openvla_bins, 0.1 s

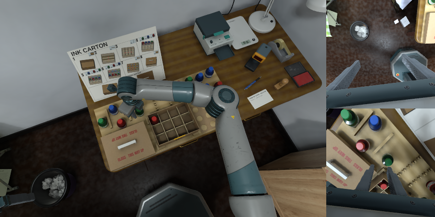R -125 16 917, 0 34 94, 53 -80 29, 39. L -497 324 618, -1 33 95, 88 -45 16, 128. Base. Camera 993, 1 -32 -95

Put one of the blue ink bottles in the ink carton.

111 123 129 128 130 135 81 128 128 128 128 128 128 255 128 128 128
